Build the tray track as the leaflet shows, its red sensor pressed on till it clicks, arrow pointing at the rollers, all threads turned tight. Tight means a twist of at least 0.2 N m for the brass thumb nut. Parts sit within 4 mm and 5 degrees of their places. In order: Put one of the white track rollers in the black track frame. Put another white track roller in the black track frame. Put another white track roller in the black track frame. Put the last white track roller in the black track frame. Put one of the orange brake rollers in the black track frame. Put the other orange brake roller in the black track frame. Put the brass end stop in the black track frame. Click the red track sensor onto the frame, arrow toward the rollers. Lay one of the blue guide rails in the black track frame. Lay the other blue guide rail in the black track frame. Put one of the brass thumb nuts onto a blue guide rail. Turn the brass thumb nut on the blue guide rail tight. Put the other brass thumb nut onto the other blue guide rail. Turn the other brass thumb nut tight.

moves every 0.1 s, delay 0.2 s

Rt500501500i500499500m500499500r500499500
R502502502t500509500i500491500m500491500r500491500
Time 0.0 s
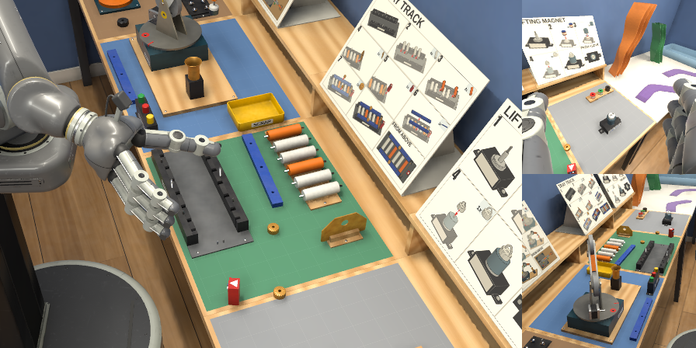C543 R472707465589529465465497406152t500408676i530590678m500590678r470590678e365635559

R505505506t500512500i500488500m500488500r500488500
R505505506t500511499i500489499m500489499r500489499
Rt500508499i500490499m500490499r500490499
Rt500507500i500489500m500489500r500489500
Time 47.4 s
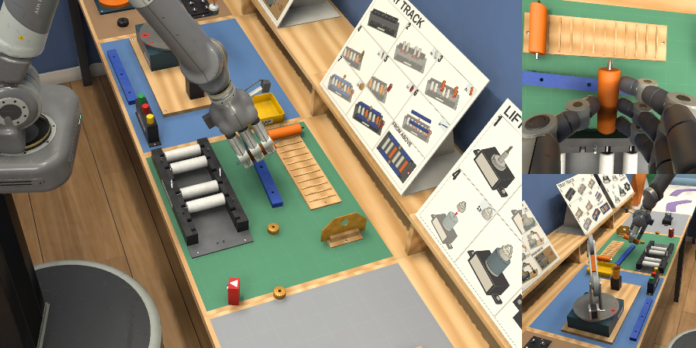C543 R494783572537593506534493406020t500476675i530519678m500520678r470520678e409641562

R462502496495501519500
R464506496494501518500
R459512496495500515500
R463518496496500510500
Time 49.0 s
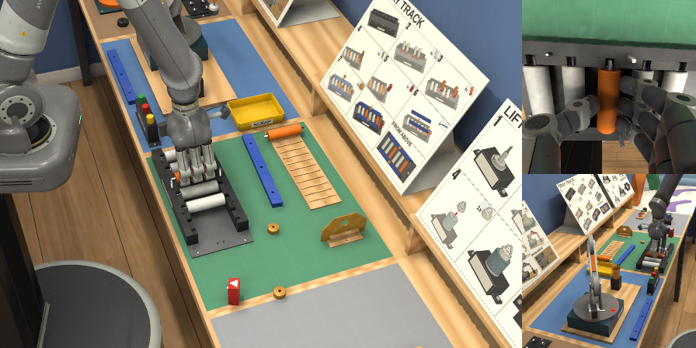C543 R463799569504600495535494407020t500476675i530519678m500520678r470520678e413643569

hold
hold
hold
Rt500516494i500491497m500490497r500491497
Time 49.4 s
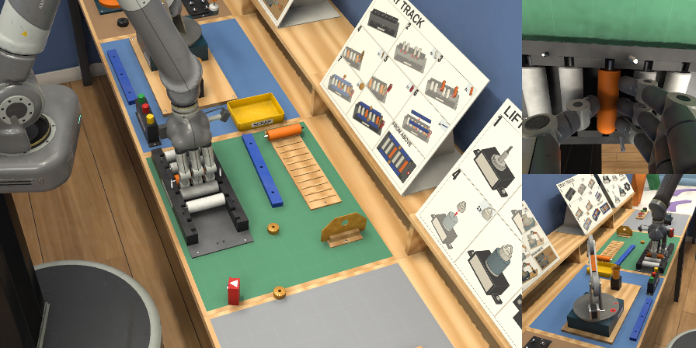C543 R463799569504600495535494407020t500476675i530519678m500520678r470519678e414644570

R500504500t500505498i500497499m500497499r500497499
Rt500499500i500501500m500501500r500501500
Rt500498500i500502500m500502500r500502500
Rt500498500i500502500m500502500r500502500
hold
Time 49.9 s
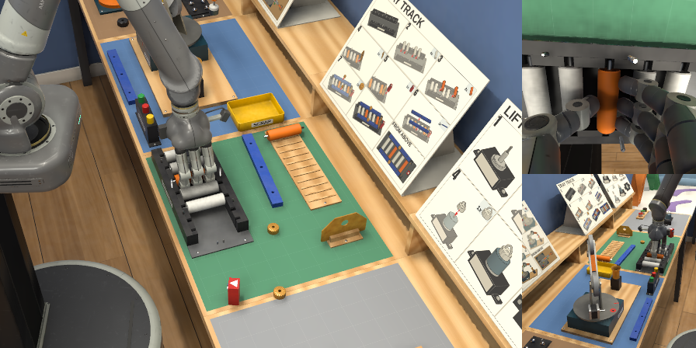C543 R463799569504600495535494407021t500476675i530520678m500520678r470520678e413644570

R500503500r500502500
R500494500t500497501m500502500
R501482501
R507472506502500499500t500498501r500501500
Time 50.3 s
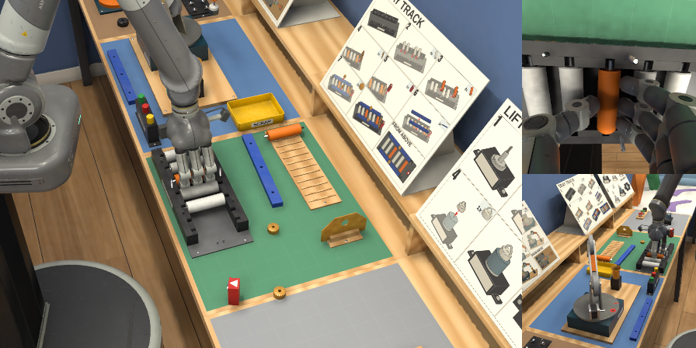C543 R463799569504600495535494407022t500476674i530521678m500521678r470521678e413644569

R515468512503500498500t500500501i500502500m500502500r500502500
R523474518505500494500
R528482523506500489500t500501500
R528489523506500486500
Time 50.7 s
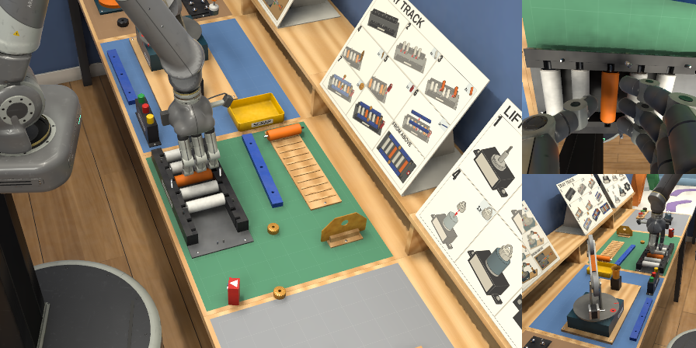C543 R468787573507600499535496406027t500473676i530522678m500523678r470523678e403639565

R528494524506499484500
R531499526506500485500
R534502528505500488500
R537505531504500493500
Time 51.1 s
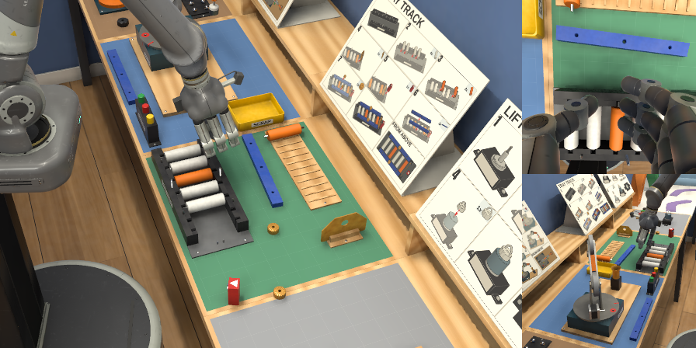C543 R481783583527596508535497406027t500474676i530524678m500524678r470524678e403639566

R538506532503499498500
R537507529502499505500
R535508526502499512500
R532508522502499516500e542525506
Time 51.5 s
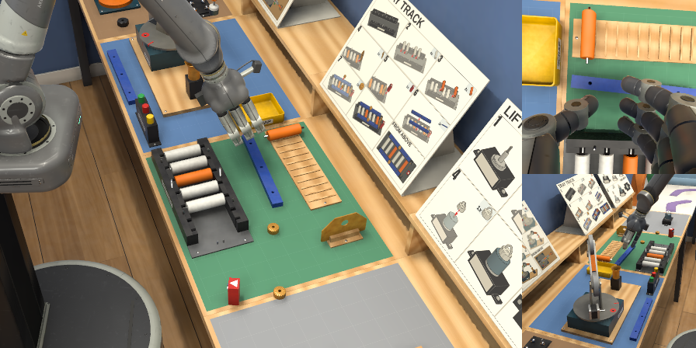C543 R496784595534593512535499406027t500474676i530524678m500524678r470524678e412643571

R529508520502499517500
R529509520502498516500
R528513521503498515500
R522517516502499510500
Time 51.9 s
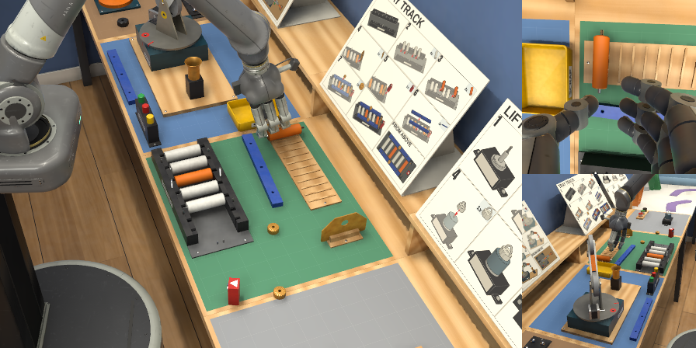C543 R511788607510598515535510407027t500474676i530524678m500524678r470524678e434658576

R514517510502500504500
R505510505
R501503501
hold
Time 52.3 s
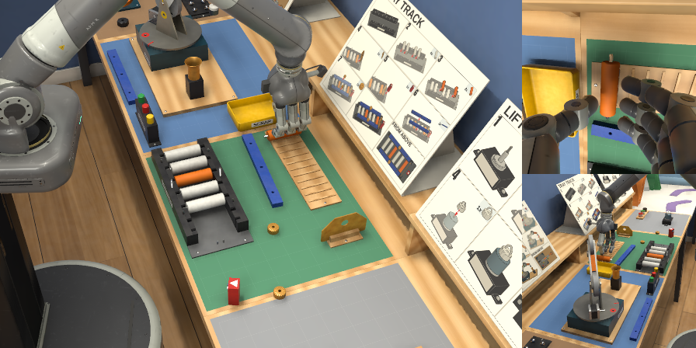C543 R519795613497598517535517408027t500474676i530524678m500524678r470524678e445669579

hold
R499508501
R499516501
R499519501
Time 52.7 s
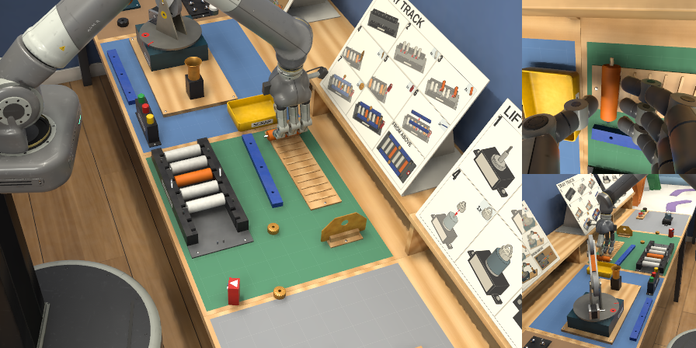C543 R519796613497598518535517408027t500474676i530524678m500524678r470524678e445669579

R500515500
R500508499
hold
hold
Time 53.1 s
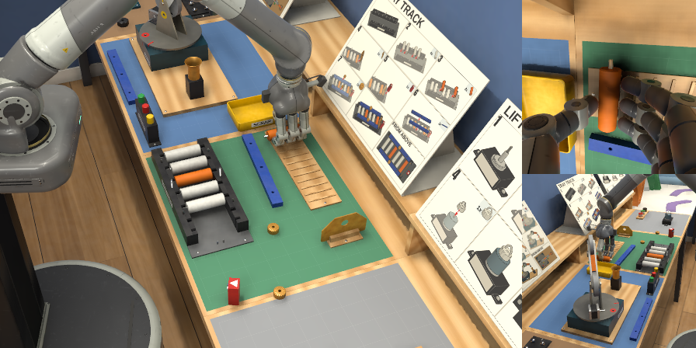C543 R519803614497598517535517408027t500474676i530524678m500524678r470524678e447672579

Ri500496500m500495500r500496500
hold
Ri500496500m500495500
Ri500496500m500499500r500496500
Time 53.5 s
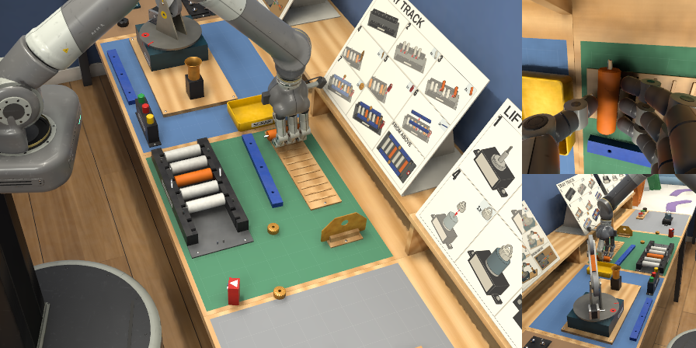C543 R519803613497598518535517408025t500474676i530521678m500521678r470522678e447672579

Rt500504499i500499500m500498499r500499500
Rt500513495i500495498m500494497r500495498
Rt500522492i500491497m500489496r500491497
Rt500523491i500489496m500488496r500490496
R500499500r500490496
